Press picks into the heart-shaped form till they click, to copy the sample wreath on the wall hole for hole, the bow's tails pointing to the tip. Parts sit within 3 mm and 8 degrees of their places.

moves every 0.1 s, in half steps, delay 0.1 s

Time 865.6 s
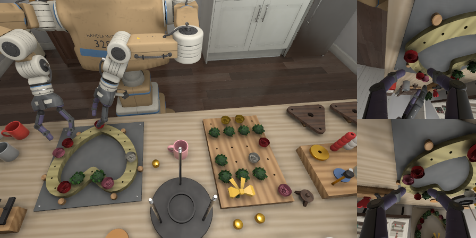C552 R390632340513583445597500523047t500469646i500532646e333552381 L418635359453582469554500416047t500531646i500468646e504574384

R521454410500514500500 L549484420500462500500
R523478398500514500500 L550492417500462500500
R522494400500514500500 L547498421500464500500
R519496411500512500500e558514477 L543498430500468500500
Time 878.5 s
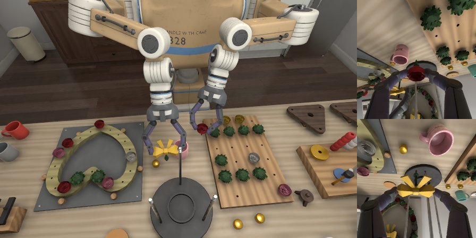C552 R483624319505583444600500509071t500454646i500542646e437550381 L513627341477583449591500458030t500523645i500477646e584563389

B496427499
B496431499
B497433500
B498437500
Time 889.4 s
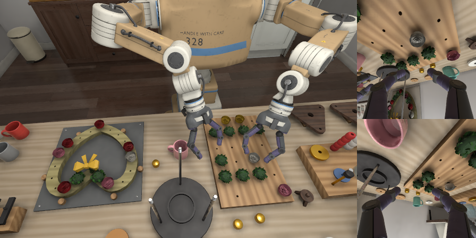C552 R523632324532583454582500558065t500459646i500540647e451556377 L560633318473583451587500451046t500532646i500468647e618569390

R543508499t500503500i500495500 L522512474
R541514500t500504500i500495500 L520518475
R534524499t500505500 L517526481
R525532500t500505500 L514532488
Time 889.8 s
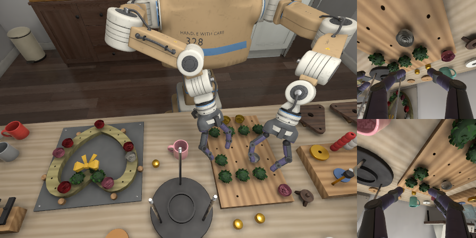C552 R531635323532583454582500558053t500464646i500533647e460558376 L565636312472583451587500451046t500532646i500468647e617571390

R514536501t500505499i500492498 L506536494
R506538503500500500500t500502500i500500499 L502536499
R501534502i500501500 L499532503
R498532501 L499528503
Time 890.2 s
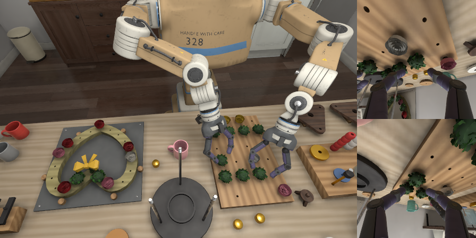C552 R534644323532583454582500558045t500468646i500530646e465565374 L566645311472583451587500451046t500532646i500468647e616577389

R499528503 L499524503
R499524503 L499520503500502500500
R497518504e508512498 L497516504
R497514504 L498512505
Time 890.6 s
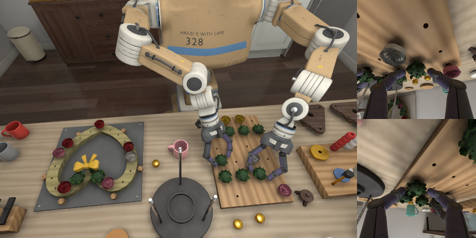C552 R534650323532583454582500558046t500468646i500531647e465568374 L566650311472583452587500450046t500532646i500468647e616580389

R499506503 L500506504
hold
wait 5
L500494504
hold
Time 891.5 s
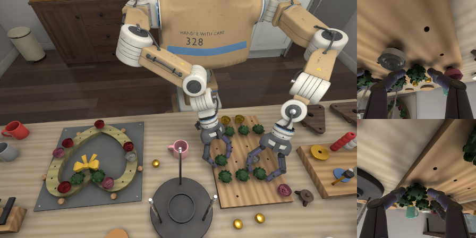C552 R534651323532583454582500558046t500468646i500531647e465569374 L566651311472583451587500450046t500532646i500468647e616580389

L501496502
hold
L499498503
hold
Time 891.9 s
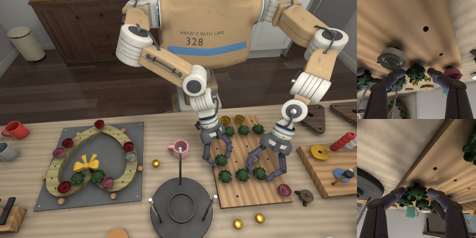C552 R534651323532583454582500558046t500468646i500531647e465569374 L566651311472583451587500450046t500532646i500468647e616580389

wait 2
Rt500505500i500495500 Lt500495500i500506500
hold
Rt500506500i500495500 Lt500495500i500506500
Rt500506500i500495500 Lt500495500i500506500
Rt500506500i500495500 Lt500495500i500506500
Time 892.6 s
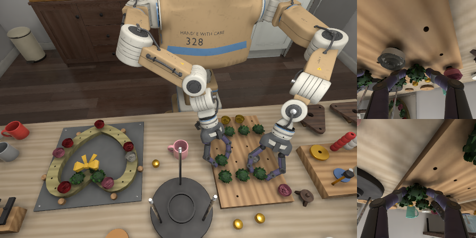C552 R534651323532583454582500558037t500473646i500527647e465569374 L566651311472583451587500450037t500527646i500474647e616580389

Rt500506498i500491497 Lt500495498i500510497
Rt500518493i500473489 Lt500483494i500527489
Rt500528486i500458478 Lt500472487i500541477
R499484503t500531485i500456476 L499488503t500469485i500544475
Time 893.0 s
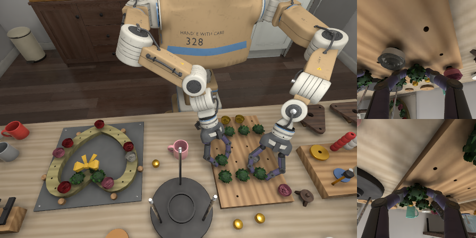C552 R534651323532583454582500558033t500476646i500525646e465569374 L566651311472583451587500450032t500525646i500476647e616580389

R499460503t500531485i500455475 L499474503t500469485
R499432507500496500500 L500456504
R501412513500492500500 L500444504t500470486
R503420537500490500500 L495438507500502500500
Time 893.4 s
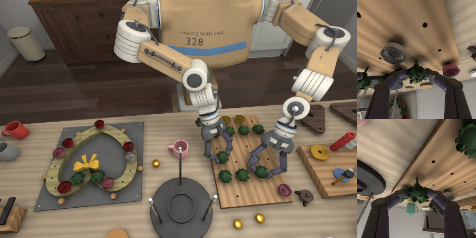C552 R534642324533583455581500559031t500477645i500525646e463561375 L566645311472583451587500450030t500524645i500477646e617576390

R508446571500488500500e483458510 L487434514500506500500
R511474597502486499500e489468509 L475442525500508500500
R515488609503486501500 L463460541500508500500
R514498607501486502500 L456480548502506499500
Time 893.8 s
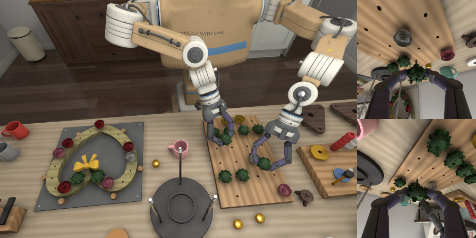C552 R536632339537583458575500566031t500477645i500525646e460554377 L563634314470583452585500447030t500524645i500477646e618570390

R513498598500488500500 L456490545500506500500
R509500573502490499500 L467496535
R504500537 L485498518500502500500
R501498511
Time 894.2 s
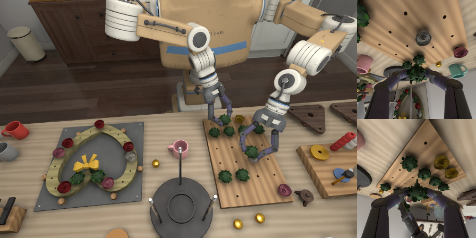C552 R538632355540582460570500571031t500478645i500525646e461552377 L556632322469583453583500444030t500524645i500477646e618570390

hold
hold
hold
hold
R499498503 B500495500
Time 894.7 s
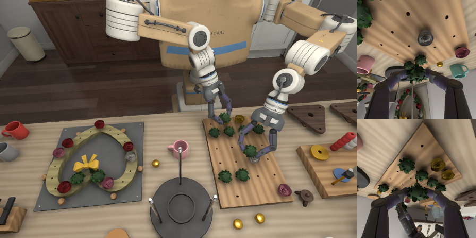C552 R539632356540583461570500572031t500478645i500525646e461552377 L555632322469583453583500444030t500524645i500477646e618570390

B500486500
B500475500
B499464500
B499454500
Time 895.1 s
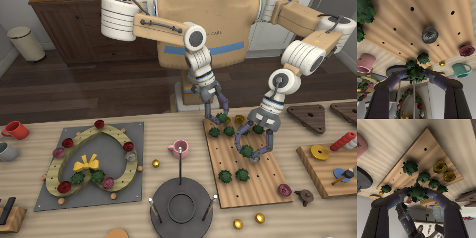C552 R532632356540583461570500572031t500478645i500525646e452552377 L548632321468583453583500444030t500524645i500477646e608570389

B499447500
B499440500
B499434500
B499429499
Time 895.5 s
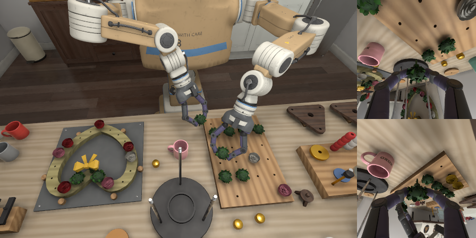C552 R513632354540583461570500572031t500478645i500525646e435552375 L529632320469583453583500444030t500524645i500477646e591570388

B498429499
B498428500
B499429500
B499433499
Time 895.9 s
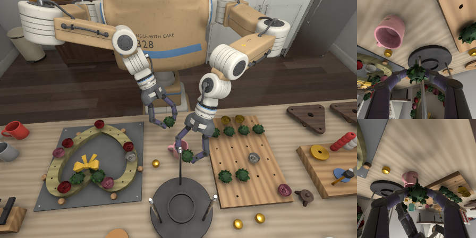C552 R483632352540583461570500572031t500478645i500525646e406552373 L500632317469583453583500444030t500524645i500477646e562570386

B499438500
B499446500
B499453500
B499463500
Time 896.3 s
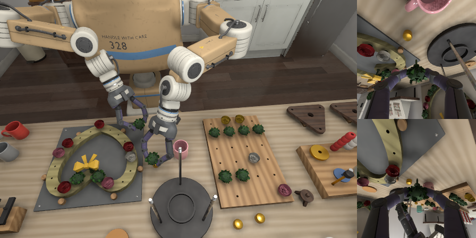C552 R457632350541583461570499572031t500478645i500525646e380552371 L474632315469583453583500444030t500524645i500477646e537570383

B499471500
B500483499
hold
hold
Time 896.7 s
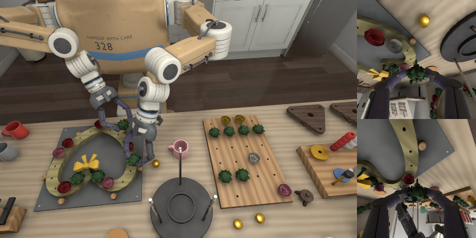C552 R445632349541583461570499572031t500478645i500525646e368552370 L461632314469583453583500444030t500524645i500477646e524570383

L502498503
hold
hold
hold
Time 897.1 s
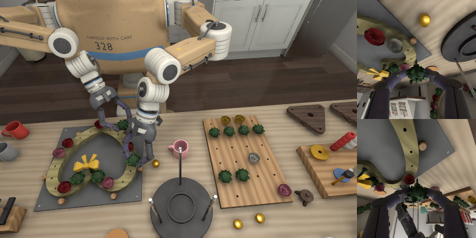C552 R445632349540583461570500571031t500478645i500525646e367552370 L461632314468583453583500444030t500524645i500477646e524570382

hold
R491508491 L472498483
R486520483 L447502466
R485532485 L435518458
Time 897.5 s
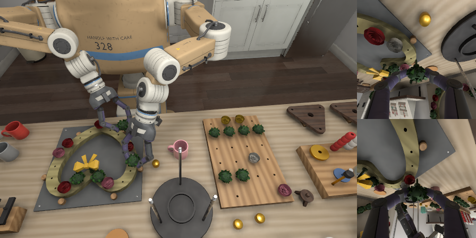C552 R445633348540583461570500571031t500478645i500525646e367553370 L460632313468583453583500444030t500524645i500477646e522570382

R493536495 L446532464
R498532501 L469542481
R499524503 L490540494498500501500
R500512504 L501526502
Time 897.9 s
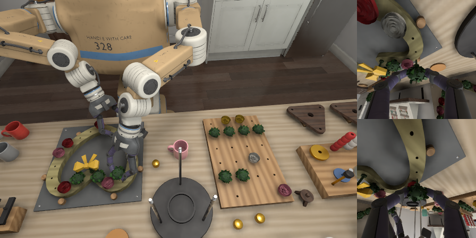C552 R443641346540583461570499571031t500478645i500525646e366559368 L449640305469583454583500444030t500524645i500477646e506575379

hold
L500498504
hold
R501498502
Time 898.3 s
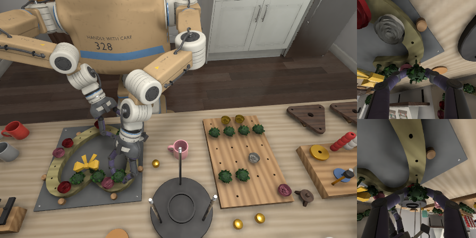C552 R443642346540583461570500571031t500478645i500525646e366560368 L449642305468583454582500443030t500524645i500477646e506576379

hold
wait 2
R498504501 L500504504
R496512500 L500512504
R496518500 L500520504
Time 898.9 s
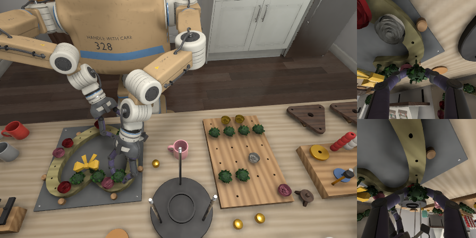C552 R443643346540583461570500571031t500478645i500525646e366560368 L449642305468583454582500443030t500524645i500477646e506576379

R498518501 L499520503
R499512503 L499510503
hold
L502498503
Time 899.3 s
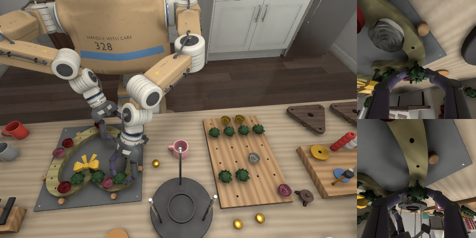C552 R442646345540583461570500571031t500478645i500525646e366563367 L449646305468583454582500443030t500524645i500477646e506578379

L502498503
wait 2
R501504502 L500504504
R501512502 L498512505
R499518503 L498518505
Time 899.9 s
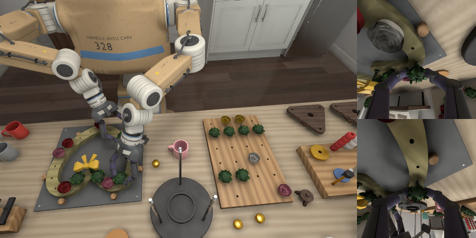C552 R442647345540583461570500571031t500478645i500525646e366564367 L449647306468583454582500443030t500524645i500477646e506579379

R499518503 L500518504
R499516503 L500516504
R499520503 L500522504
R499522503501500502500 L500524504
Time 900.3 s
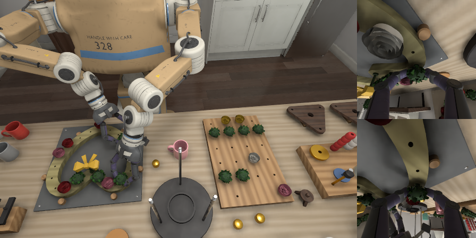C552 R442649345541582460570500571031t500478645i500525646e366566366 L449649305468582453583500444030t500523645i500477646e506581379

R499522503
Ri500456477
L498522505
hold
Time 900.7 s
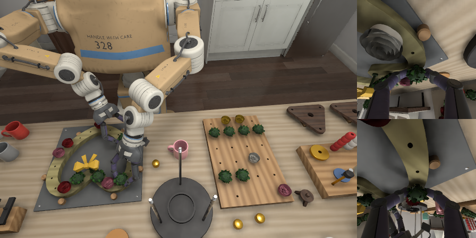C552 R442650345541582460570500571030t500478645i500525645e365567366 L449650305468582452583500444030t500524645i500477645e506581379

hold
R499510503t500516495i500475492 L500512504t500484495i500524491
R499502503t500499500i500499500 L500502504t500499500i500501500
R499502503t500498500i500501500 L500502504t500502500i500498500
R499498503t500496500i500503500 L498498505t500504500i500497500
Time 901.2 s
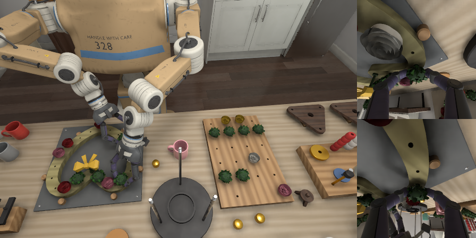C552 R442650345540583461570500571034t500476645i500526646e366566366 L449650305468582453583500444033t500525645i500475646e506581379

R500482504t500494500i500504500 L498474505t500506500i500494500
R500462504t500494501i500504501e500472504 L501442506500498500500t500507501i500494501
R500446504498494501500e490460508 L515420510500488500500t500504501
R504440503500486500500t500498501e484460509 L532418512500478500500t500501501
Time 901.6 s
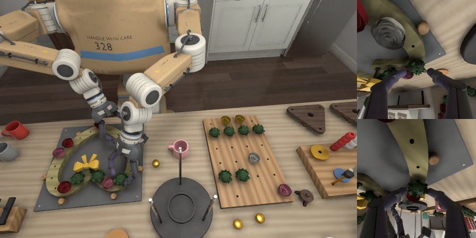C552 R442645345540583461570500572044t500470645i500531646e366564367 L449643306469583453583500445045t500532645i500470646e506578379

R515442503500480500500t500499500 L563438518502472499500
R531446503500476500500t500499500 L588464522502470499500
R547460506501474502500 L603486525502470499500
R557474507500474500500 L605496524500470500500
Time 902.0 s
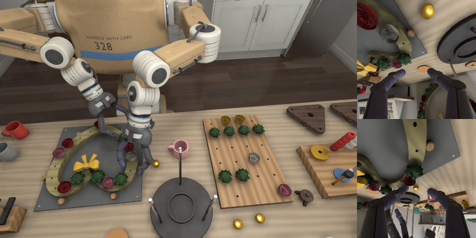C552 R448634346546583468557500582047t500468646i500532647e365555369 L466632309480583447593500465046t500532646i500469647e520571381

R561486507500474500500 L606498526500470500500e571496520
R564494508500474500500 L603498525502470499500
R561496507500474500500 L598498523502472499500
R554498506499476498500 L582500520502476499500
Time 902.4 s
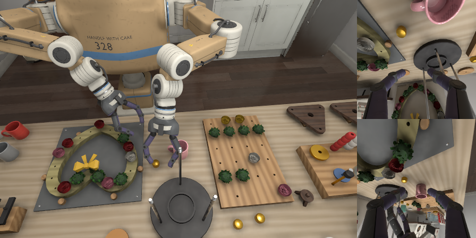C552 R461632347551583478540500592047t500468646i500532647e374557369 L488632314491583444599500485046t500532646i500469647e535570386

R532498505499486498500 L551500513502486499500
hold
hold
hold
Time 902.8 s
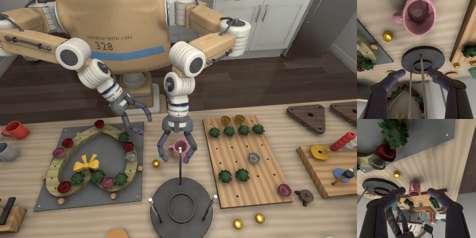C552 R466632348552583481534500594047t500468646i500532647e377557369 L494632315495583445600500491046t500532646i500469647e538571388

L497496504
hold
L499496503
R497498502
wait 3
B500503500
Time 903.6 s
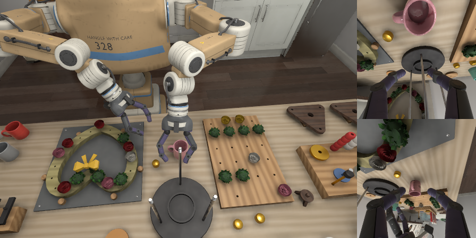C552 R466632348553583481534500594047t500468646i500532647e376558369 L494632315495583445600500491046t500532646i500469647e538571388

B500511500
B500524500
B501537499
B501547499
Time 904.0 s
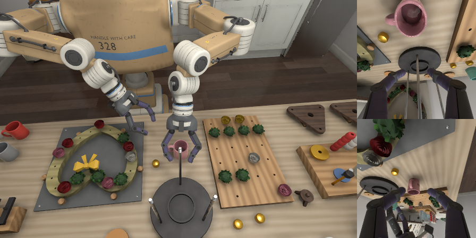C552 R471632348553583481534500594047t500468646i500532647e381558370 L500632316495583445600499491046t500532646i500469647e543571389

B501557499
B501562500
B502567500
B502567500
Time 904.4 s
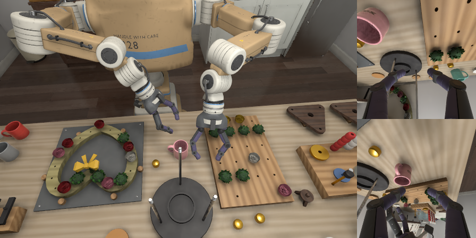C552 R499632350553583481534500594047t500468646i500532647e410558372 L527632318495583445600500491046t500532646i500469647e572571390

B501564499
B501560499
B501551500
B501542500
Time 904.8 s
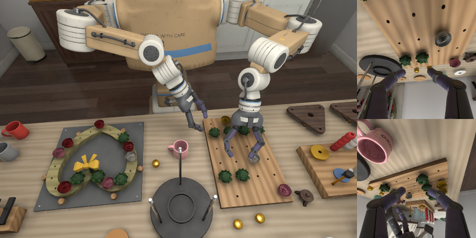C552 R521632352552583480535500594047t500468646i500532647e429558374 L550632319495583445600500490046t500532646i500469647e591571392

B500528500
B500515500
hold
hold
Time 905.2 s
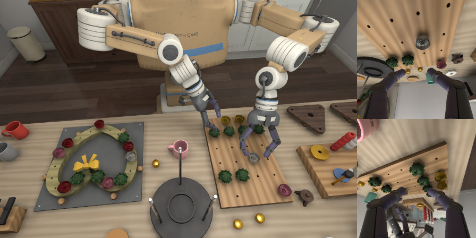C552 R531632353552583480535500594047t500468646i500532647e441558374 L560632320495583445600500490046t500532646i500469647e603570392

hold
hold
R504512503 L526498476500490500500
R504528503 L548496450500480500500
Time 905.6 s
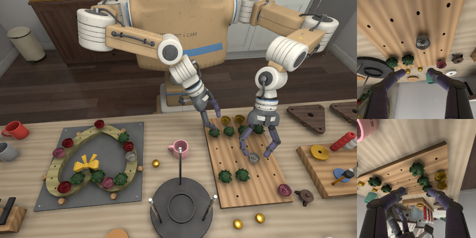C552 R531632353553583480535500594047t500468646i500532647e442558375 L560632320495583445600500491046t500532646i500469647e604571393

R503540501 L563498433500476500500
R500544500 L569498427497474499500
R499544503500498500500 L572510428497472499500
R497540504 L564526434497470499500
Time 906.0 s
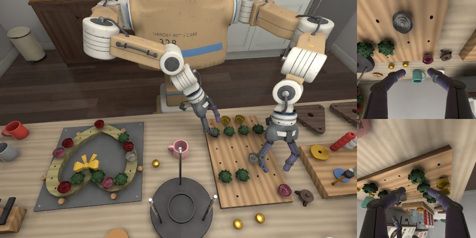C552 R532641353552583481535500594047t500468646i500532647e443563374 L574633305504583445600500508046t500532646i500469647e599571390

R497534504 L542554456497474499500
R497530502 L521574477497478499500
R498526501 L506572494499486498500
R498518501 L501554502
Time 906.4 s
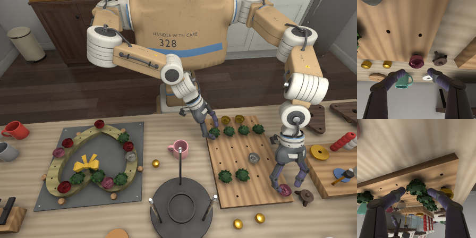C552 R532649353552583481534500594047t500468646i500532647e444568373 L582645297513583446597501525046t500532646i500469647e589577386

R497510504 L497530504
L497510504497500499500
hold
hold
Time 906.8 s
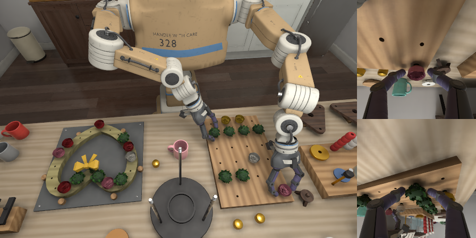C552 R532651353553583481534500594047t500468646i500532647e444571373 L582651297515583446596500526046t500532646i500469647e587581386

L498496505
hold
R498496501
R500496500
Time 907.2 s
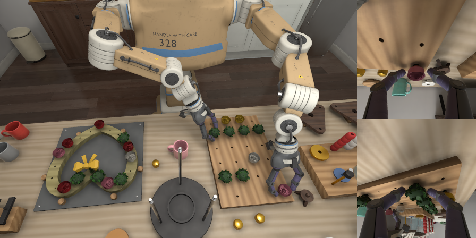C552 R532651353553583481534500594047t500468646i500532647e444571373 L582651297515583446596500526046t500532646i500469647e588581386

hold
R499496503
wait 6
R497498502t500505500i500495500 Lt500495500i500505500
R494498501500498500500 L497494506
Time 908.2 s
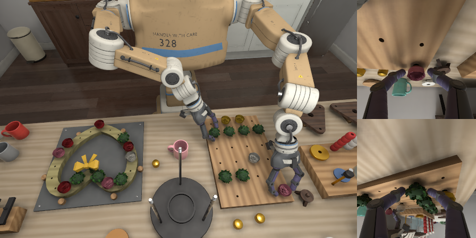C552 R532651353553583481534500594047t500468646i500532647e445570373 L582651297515583446596500526046t500532646i500469647e588581386

Rt500505500i500495500 Lt500495500i500505500
Rt500505500i500495500 Lt500495500i500505500
Rt500505500i500495500 Lt500495500i500505500
R499494503t500499500i500498500 L497492504t500498500i500502500
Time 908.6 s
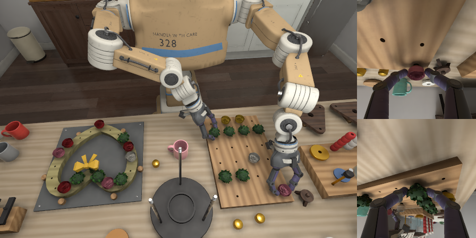C552 R531651352553583482533500594035t500475646i500526647e444570373 L582651297515583446596500526035t500525646i500474647e588581386

R499482503t500511496i500482494 L497472504t500489496i500518494
R497468504t500523491i500466485 L497446506t500477490i500534484
R497454504t500532485i500456475 L495422512t500469484i500545474
R497444504500502500500 L488412523502502499500t500470485i500544475
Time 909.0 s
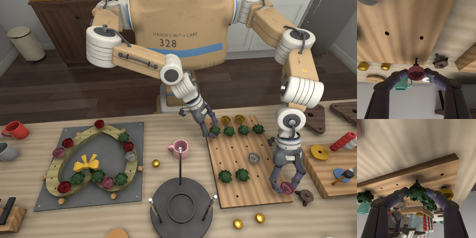C552 R531647353553583482533500594031t500476645i500524646e444568373 L582644297515583446596500526030t500523645i500476646e588578386

R498434501500504500500t500531485i500456475 L471430551502506499500t500470485
R498430501500506500500t500530486 L453460576500508500500t500470486
R491434491500506500500e491458509 L448482591500506500500e546486518
R479440479500506500500 L443492596500506500500e526470513
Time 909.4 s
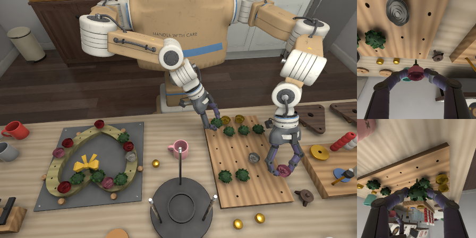C552 R531634352552583480536500593030t500477645i500524646e443561374 L575632308513582445597500522029t500522645i500476646e596572389

R466458464500508500500 L442498597503506501500e513460511
R457474455500508500500 L440500598503506501500e499454507
R454488450500506500500 L441498595503506501500e487446505
R453498448500506500500 L442502597504506500500e474442503
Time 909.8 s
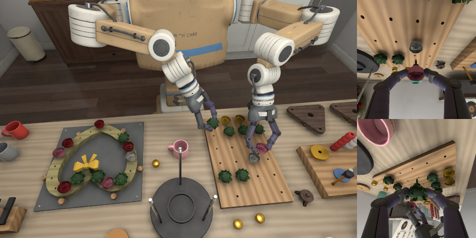C552 R525627344551583477541500591030t500477645i500524646e438555375 L563632327510582443598500518029t500522645i500476646e600564392

R452498447500508500500 L443498598504506500500e461434504
R452496447500508500500 L441498599503506501500e447430504
R453498448500508500500 L443500598503506501500e433428508
R453496448497508499500 L440500598503506501500e417426512
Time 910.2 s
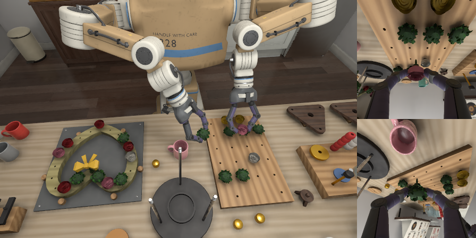C552 R514627331550583475546500589030t500477645i500524646e431556374 L550632348507582443599501513029t500522645i500476646e590547393

R458498453497506499500 L446500592503506498500e416438513
R465496462500506500500 L454500581503506498500e425462510
R478498478 L474500551
hold
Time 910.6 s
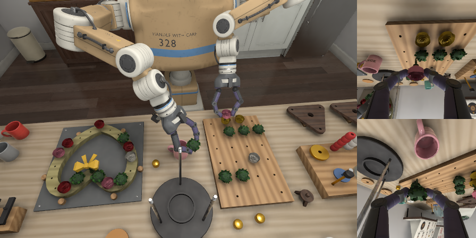C552 R507627323549583473549499587030t500477645i500524646e428557374 L541632363506582444600500509029t500522645i500476646e574538396

hold
hold
R501496502
L497498504
B500498500
